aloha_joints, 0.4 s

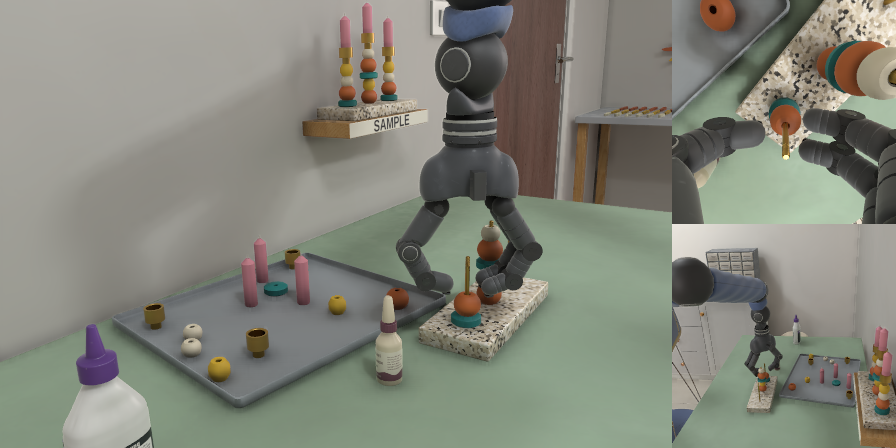R joints 116 49 -123 128 -70 6 -41, 597 -276 67, 0 0 -100, -90 -44 0, 30, tips 0 -28 159, 15 25 161, -15 25 160. Torso joints 473. Base. Camera 461 391 343, 40 -87 -27, -91 -41 -4
[2.026, 0.861, -2.148, 2.230, -1.223, 0.096, -0.721, 0.20, 0.000, -0.028, 0.159, 0.015, 0.025, 0.161, -0.015, 0.025, 0.160, 0.473, 0.000, 0.000, 0.000]

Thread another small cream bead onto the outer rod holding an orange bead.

[2.089, 0.802, -2.104, 2.135, -1.265, 0.222, -0.751, 0.20, 0.000, -0.027, 0.159, 0.015, 0.026, 0.161, -0.015, 0.025, 0.160, 0.474, 0.000, 0.000, 0.000]
